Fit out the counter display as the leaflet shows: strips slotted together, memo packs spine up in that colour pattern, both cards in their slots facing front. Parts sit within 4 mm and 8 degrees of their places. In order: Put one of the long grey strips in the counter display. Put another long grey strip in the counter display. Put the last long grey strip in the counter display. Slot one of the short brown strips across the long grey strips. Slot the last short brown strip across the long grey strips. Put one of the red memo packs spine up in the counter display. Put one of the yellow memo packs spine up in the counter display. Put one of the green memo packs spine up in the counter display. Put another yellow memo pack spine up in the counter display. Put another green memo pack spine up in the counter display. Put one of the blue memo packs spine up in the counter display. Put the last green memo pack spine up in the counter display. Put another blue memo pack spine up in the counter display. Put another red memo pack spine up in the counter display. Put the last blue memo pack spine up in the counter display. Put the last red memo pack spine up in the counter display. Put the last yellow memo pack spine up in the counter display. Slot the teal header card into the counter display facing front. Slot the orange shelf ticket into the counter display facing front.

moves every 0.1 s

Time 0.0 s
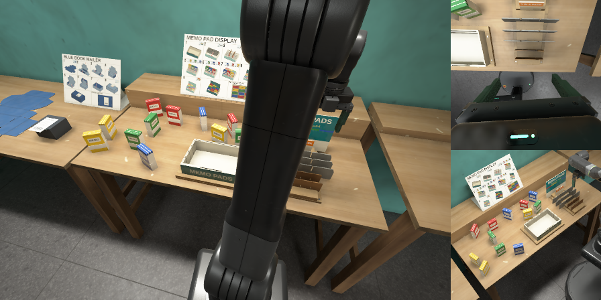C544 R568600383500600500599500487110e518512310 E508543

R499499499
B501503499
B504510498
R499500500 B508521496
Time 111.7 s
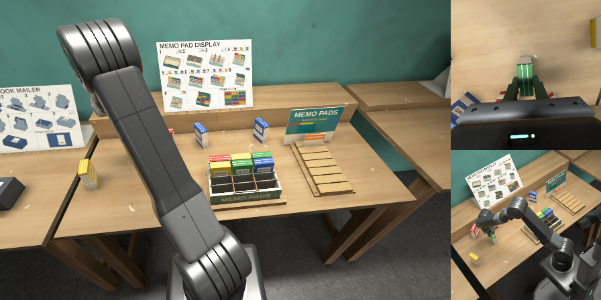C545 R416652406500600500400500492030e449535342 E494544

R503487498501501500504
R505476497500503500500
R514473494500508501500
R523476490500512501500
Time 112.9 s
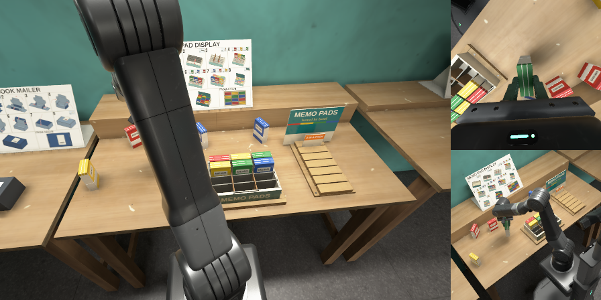C545 R447630392498600501414498550030e472517322 E494544

R532484485500518500500
R532484485501518500500
R532485485501518500500
R532485484500518500500
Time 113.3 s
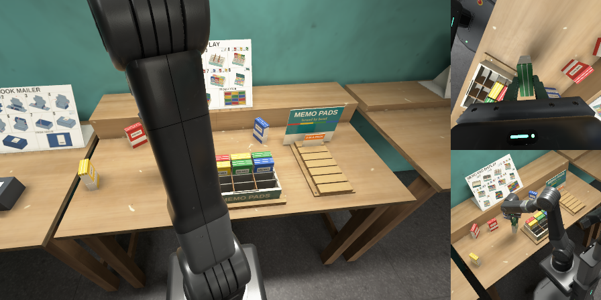C545 R461624386498600503431497572030e481513313 E494544

R532485485500518500500
R532486485500517500500
R531490485500517500500
R531494485500517500500
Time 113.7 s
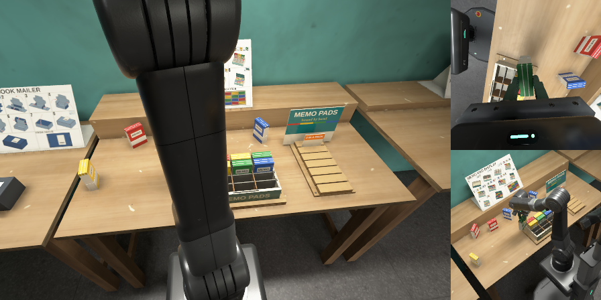C545 R475619380498600503452496587030e488510303 E494544

R532497486501517500500
R533498485501517500500
R533499485500517500500
R531501486500516499500
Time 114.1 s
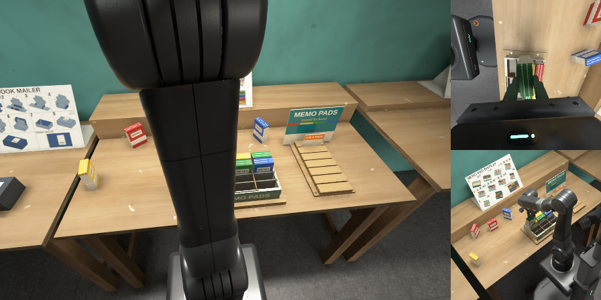C545 R487618375498600504472495596030e492509295 E494544

R526501488500514499500
R520501490500510500500
R511500494500506500500
hold
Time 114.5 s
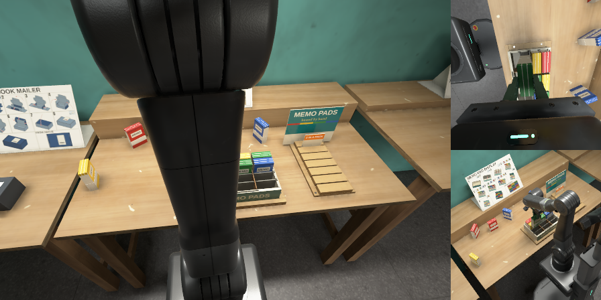C545 R496619371499600505488495599030e493509292 E494544

hold
hold
hold
R500500500
R499500501
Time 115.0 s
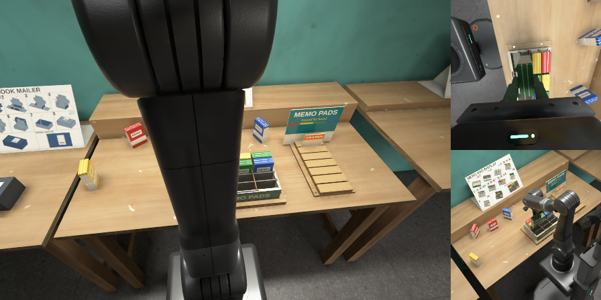C545 R496619371500600505488495599030e493509292 E494544

hold
hold
hold
R500512499
R500524499500499500500
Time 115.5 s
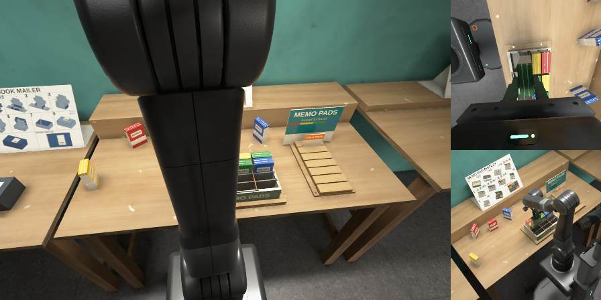C545 R495621371499600505488495599030e493509293 E494544

R500527500
R500523500
R500518499
R500515499
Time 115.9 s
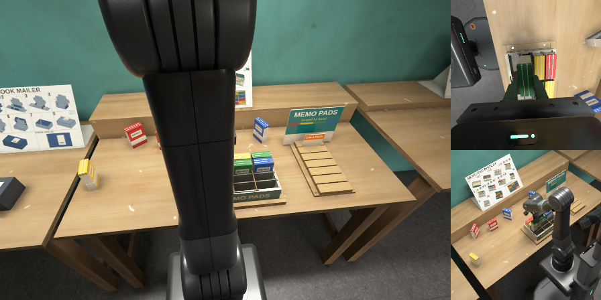C545 R495632371499600504487496599030e491510301 E494544

R500517499
R500519500
R500521500
R500521500
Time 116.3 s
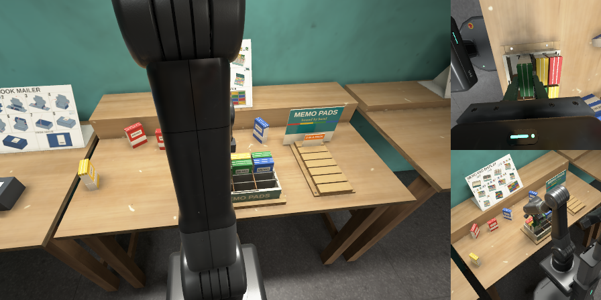C545 R495640371499600504487496599030e490511309 E494544

R500521500
R500519500
R500511500
hold
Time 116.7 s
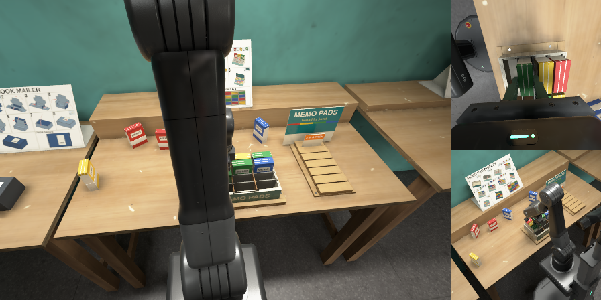C545 R495648371499600504487496599030e489513317 E494544

R500499499
hold
R500500499500500500510
hold
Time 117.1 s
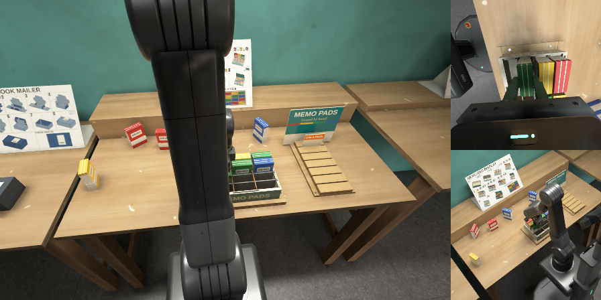C545 R495648371499600504487496599030e488513317 E494544

R500497499
R500486500
R500475502
R497471508500504500492
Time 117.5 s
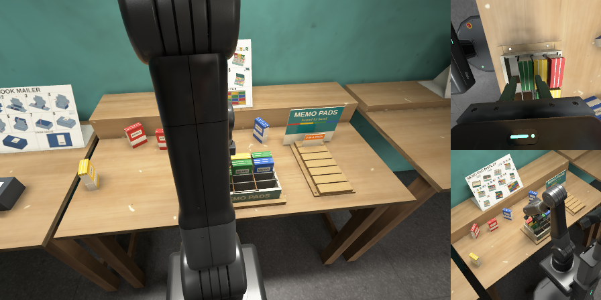C545 R495641372499600505488495599040e489512312 E494544

R494476517500509500514
R490488528499513500500
R488499536499516500500
R487505539499518500500
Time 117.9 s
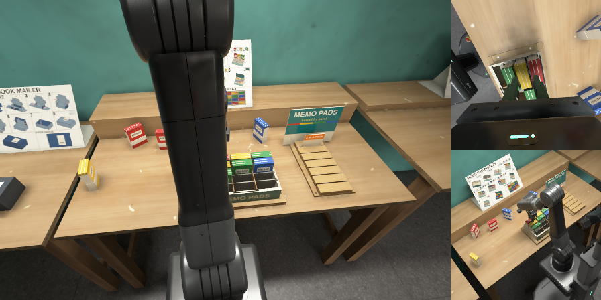C545 R491637385500600504509496600035e488513315 E494544

R486506540500519500500
R486506539500519500500
R486505539500518501500
R486505539500518501500
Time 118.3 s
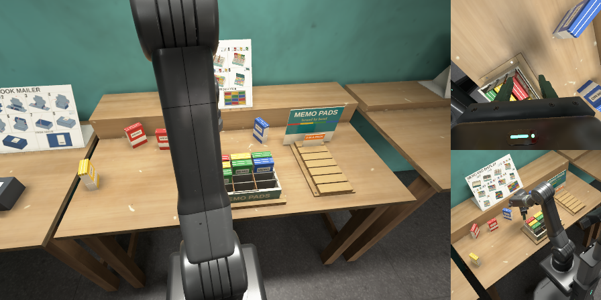C545 R485640402501600502536497593054e484518330 E494544

R486505539500518500500
R487505539499518500500
R487505539500519501500
R486505539500519501500
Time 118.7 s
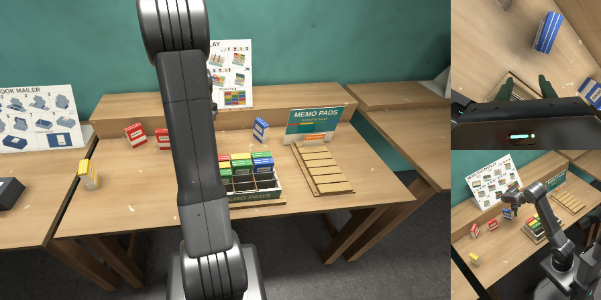C545 R479642419501600501561499579054e480526344 E494544

R486504538500518501500
R486505539500518500500
R487505538500518500500
R489504531500515501500
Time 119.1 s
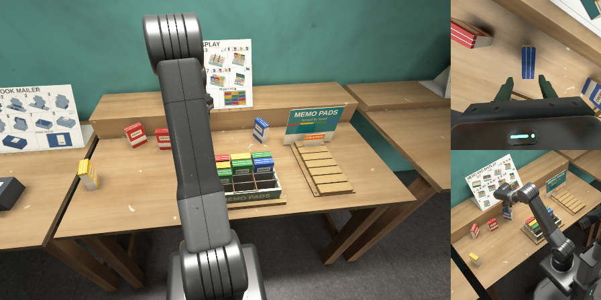C545 R472644436501600500580500560054e476535356 E494544

R492502523500511501500
R496500512
R499500503501502500500
hold
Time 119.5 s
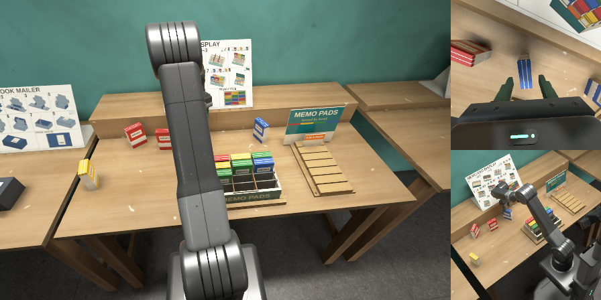C545 R471645440500600500584500554054e475539360 E494544

hold
hold
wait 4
R500505499
R500512500
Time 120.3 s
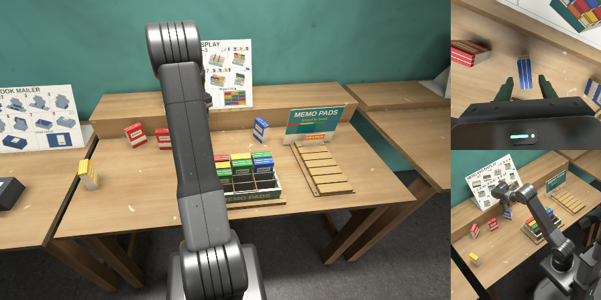C545 R471646441500600500584500554054e475540361 E494544

R499516500500499500500
R499515500
R500509499
hold
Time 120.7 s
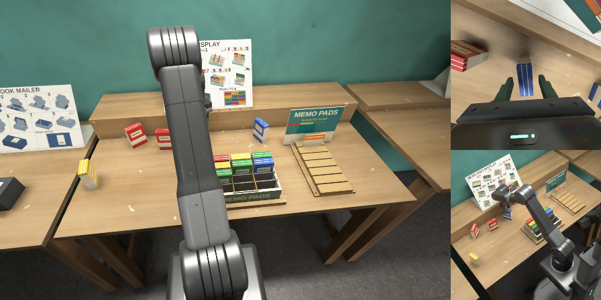C545 R470652441500600500584500555054e474542363 E494544

hold
R500499499500500500471
hold
hold
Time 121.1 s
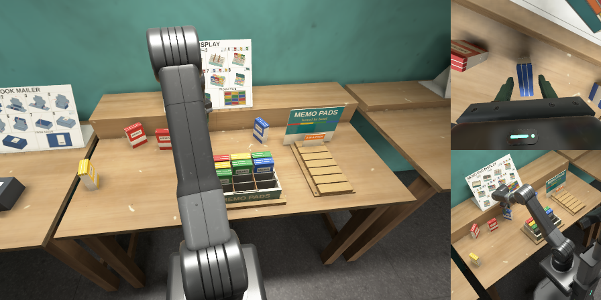C545 R470652441500600500584500555042e474542363 E494544

hold
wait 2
R500497499
R502486497500499500493
R504473494500497500504
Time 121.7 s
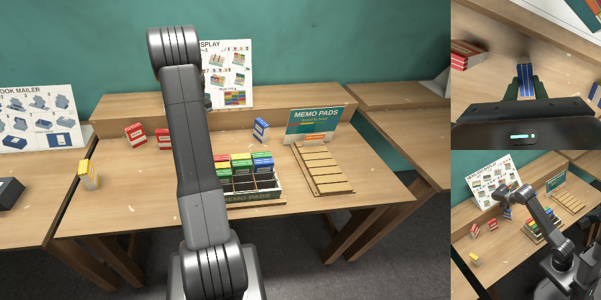C545 R471650440501600500583500555030e474541362 E494544

R510467484500493500500
R516468475500488500500
R522468467501484500500
R524469463501482499500
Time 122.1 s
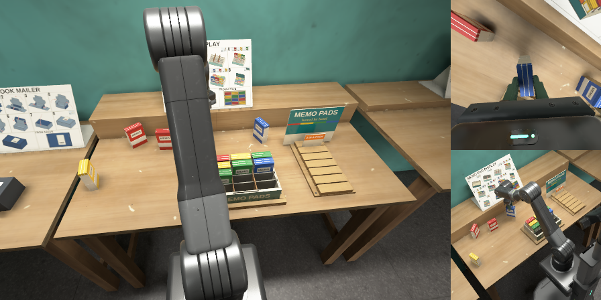C545 R477637431500600501573499568030e479530350 E494544

R525470462500481499500
R525471462500481499500
R524471463500481499500
R523473465500482499500
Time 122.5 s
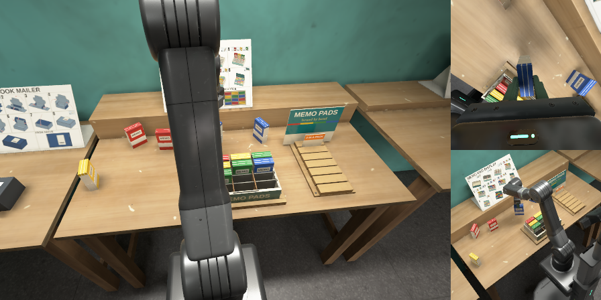C545 R487624415501600502551498586030e485520334 E494544

R518480473500486500500
R513487480500490500500
R511494482500492500500
R512497481501492500500
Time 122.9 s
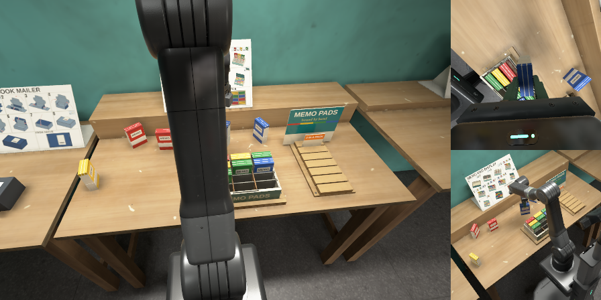C545 R493618407501600502537497593030e489515323 E494544

R514499478501491499500
R517499474500490499500
R522500466500487500500
R526500460501483500500
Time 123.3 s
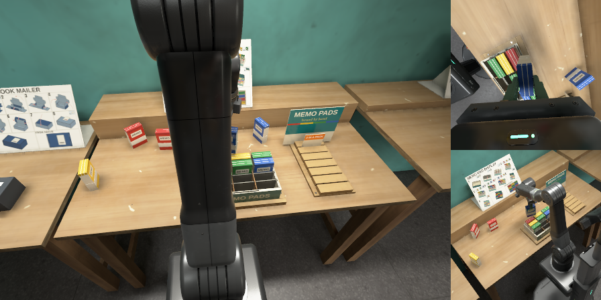C545 R502619395501600503520497598030e492512314 E494544

R528499456501481500500
R527499456500482500500
R523500463500485499500
R518500472500488499500
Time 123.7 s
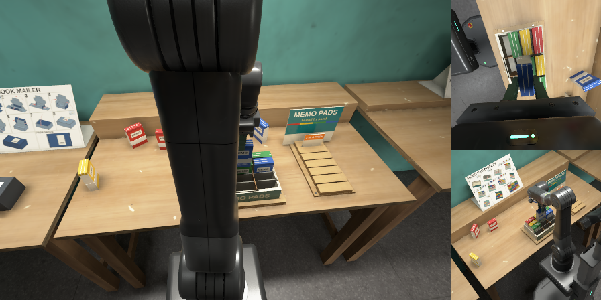C545 R513619377500600505494495600030e494510300 E494544

R510500485
R503500495500498500500
hold
R499499500
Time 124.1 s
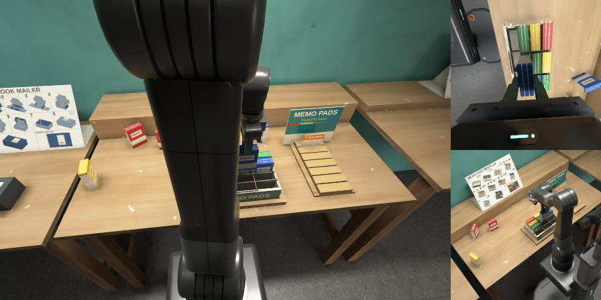C545 R516619373500600505488495599030e494509297 E494544

hold
hold
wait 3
R499512500
R499523500501500500500
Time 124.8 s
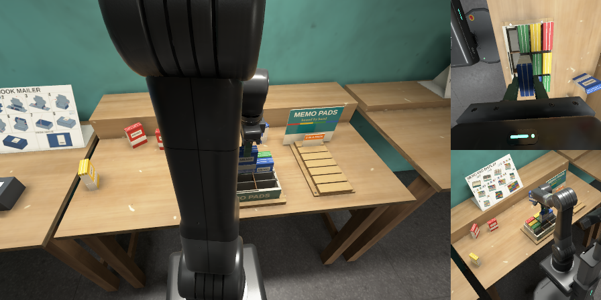C545 R515623374500600505488495599030e494509298 E494544

R500526500
R500523499
R500519499
R500516499
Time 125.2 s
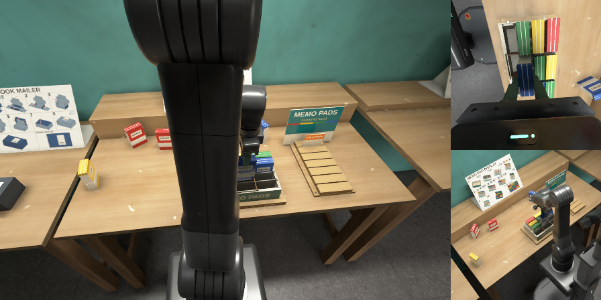C545 R516632374499600506488494599030e495510305 E494544

R500516500
R500519500
R500521500
R500521500
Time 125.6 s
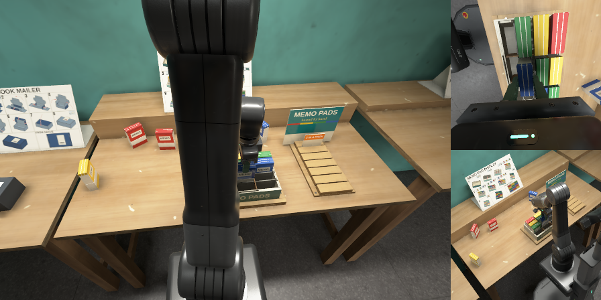C545 R516641374500600506488494599030e495512313 E494544

R500521500
R499519500
R499511500
hold
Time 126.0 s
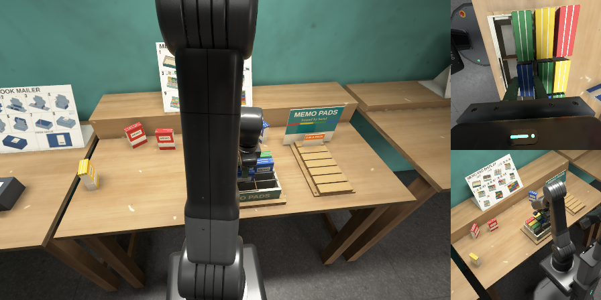C545 R515648374500600506488494599030e496514320 E494544

hold
hold
R500499499500500500510
hold
R500497499
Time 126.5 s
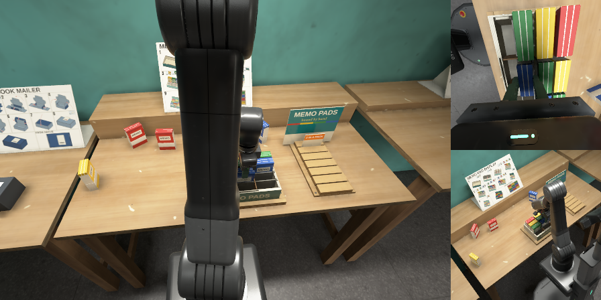C545 R515648374500600506488494599030e496514320 E494544

R500486499
R498475501
R491471506500500500492
R481475513500500500514
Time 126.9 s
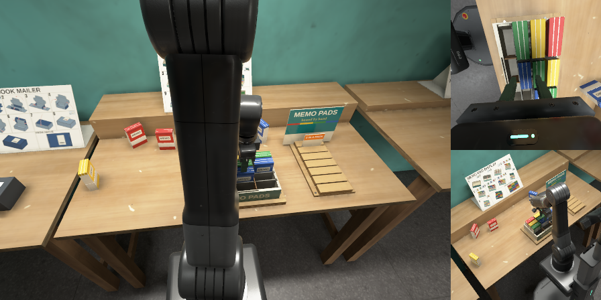C545 R513638376500600506488494599040e495512313 E494544

R470487521500501500500
R462499527499501500500
R458505531499501500500
R457506532499501500500
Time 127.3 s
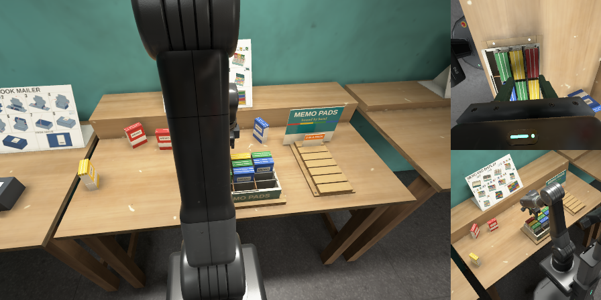C545 R497637387500600505489495599054e490513318 E494544

R457505531
R457505531500501501500
R457505531500501501500
R457505531499501501500
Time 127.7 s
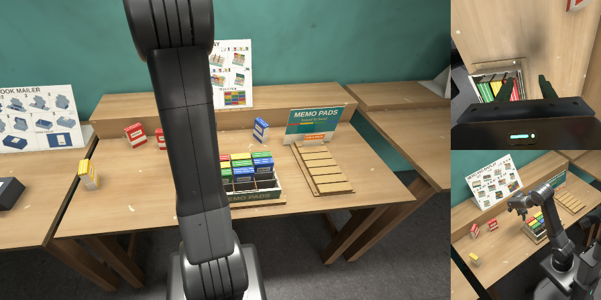C545 R480639399500600504491497599054e482518329 E494544

R458505531499501500500
R458505531
R457504531500501501500
R457504531500502501500
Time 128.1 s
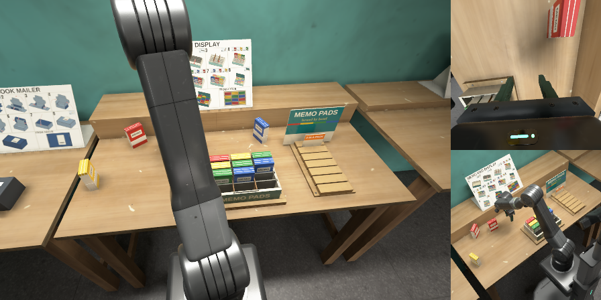C545 R459642414500600502492498600054e473525340 E494544

R458504530
R458505530499501500500
R458504530
R459504530500501501500
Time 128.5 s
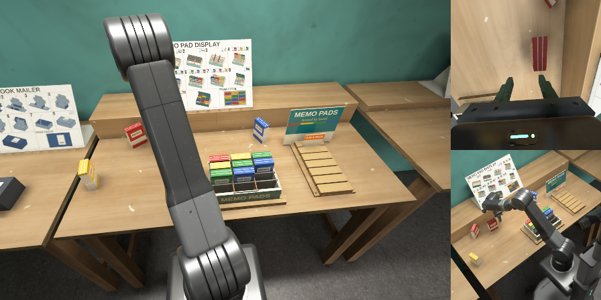C545 R443644426501600500494500600054e463535350 E494544

R466503525500501501500
R475503518
R487501509
hold
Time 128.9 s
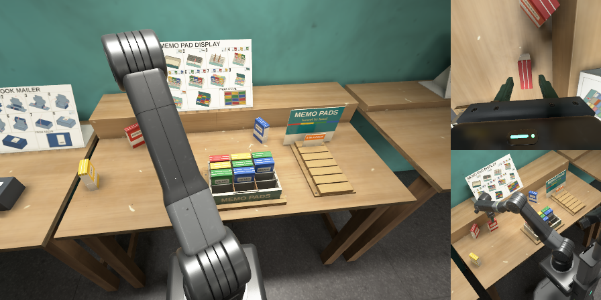C545 R432645434500600500495500600054e456542356 E494544

hold
R501499499
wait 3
R502499499
hold
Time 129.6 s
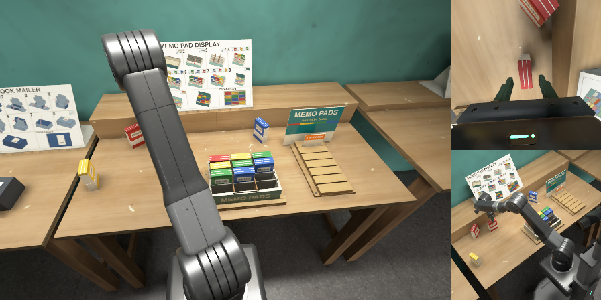C545 R432645434500600500495500600054e456542356 E494544

hold
hold
R501506499
R500513499
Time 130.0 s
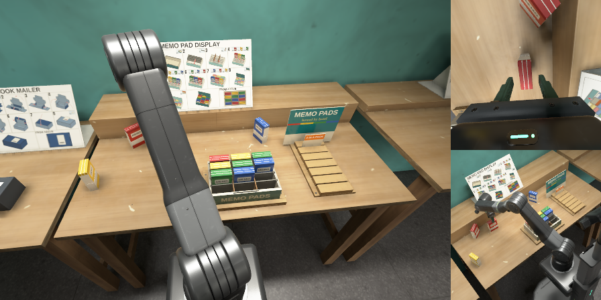C545 R432647434500600500495500600054e456543356 E494544

R500516499
R500514499
R500508499
hold
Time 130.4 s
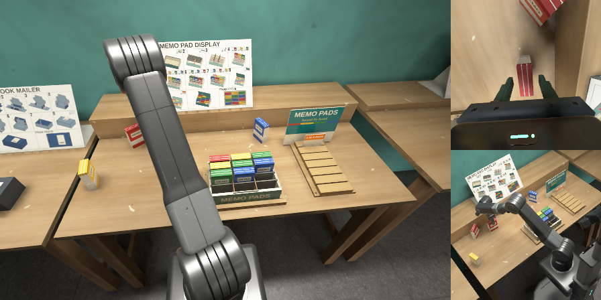C545 R431652434500600500495500600054e455545358 E494544

hold
R501499499500500500471
hold
hold
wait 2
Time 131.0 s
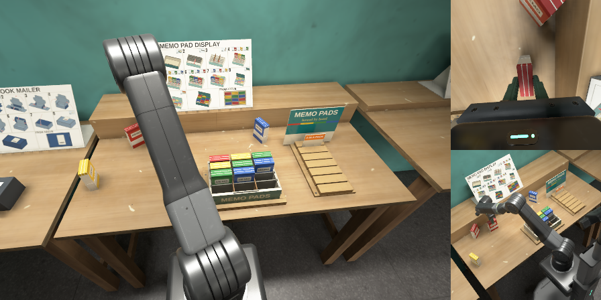C545 R431652434500600500495500600030e455545358 E494544

hold
R501497499
R503486498500500500493
R508474495500500500504
R520470488
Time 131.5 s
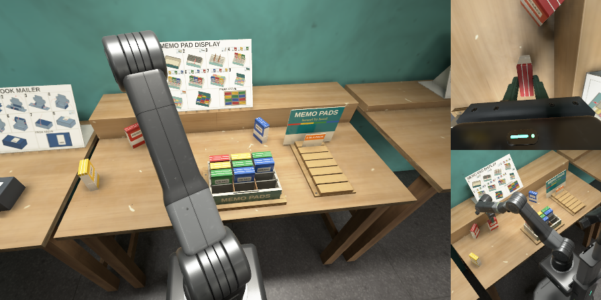C545 R433647433500600500495500600030e457542356 E494544

R532473482
R540475477501499500500
R544477474
R546478473
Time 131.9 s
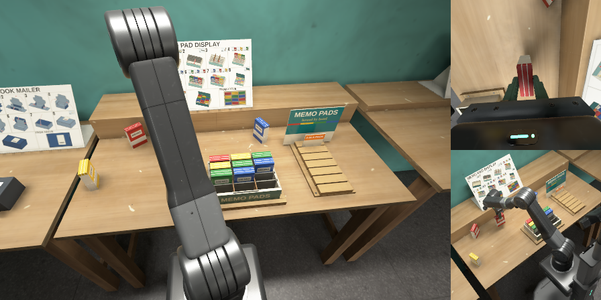C545 R448636424500600501494499600030e467530346 E494544

R546478474500499500500
R546478474
R546478473501499500500
R546479473
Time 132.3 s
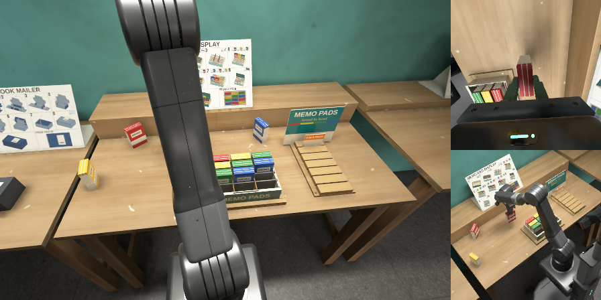C545 R468628414500600502493498600030e478521334 E494544

R545479474500499500500
R541481477
R535483479500499499500
R528489483
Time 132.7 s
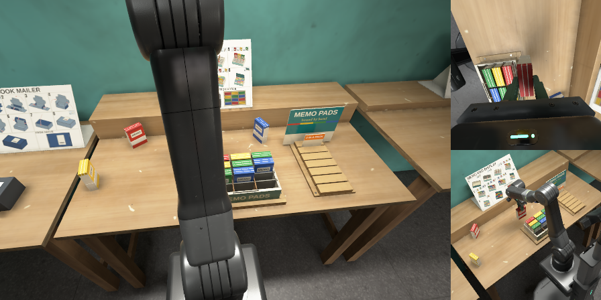C545 R485620404500600503491497600030e486515322 E494544

R524494485
R525497485500499500500
R530499482501499500500
R538499478
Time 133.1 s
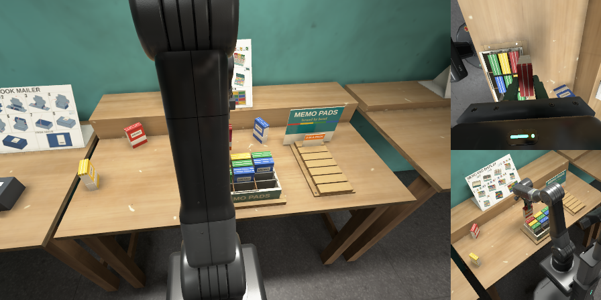C545 R497619397500600503490497599030e490513316 E494544

R545500474
R548500472500499500500
R549500471
R549499471501499499500
